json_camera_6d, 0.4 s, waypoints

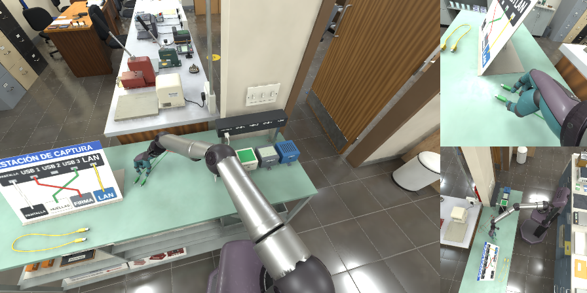R -384 134 894, -11 88 46, -96 -22 18, 12, tips 15 28 124, 15 66 125, 6 44 74, -10 40 66, -22 39 60. Base. Camera 1684, 0 -64 -77
{"arm": {"position": [-0.384, 0.134, 0.894], "rotation": [-0.261, 0.421, -0.869, -0.959, -0.219, 0.182], "gripper": 0.012, "thumb": [0.015, 0.028, 0.124], "index": [0.015, 0.066, 0.125], "middle": [0.006, 0.044, 0.074], "ring": [-0.010, 0.040, 0.066], "little": [-0.022, 0.039, 0.060]}, "base": [0.000, 0.000, 0.000]}

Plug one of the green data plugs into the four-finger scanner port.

{"arm": {"position": [-0.391, 0.174, 0.917], "rotation": [-0.303, 0.400, -0.865, -0.942, -0.260, 0.210], "gripper": 0.012, "thumb": [0.015, 0.028, 0.124], "index": [0.015, 0.066, 0.125], "middle": [0.006, 0.043, 0.074], "ring": [-0.010, 0.040, 0.066], "little": [-0.021, 0.039, 0.059]}, "base": [0.000, 0.000, 0.000]}
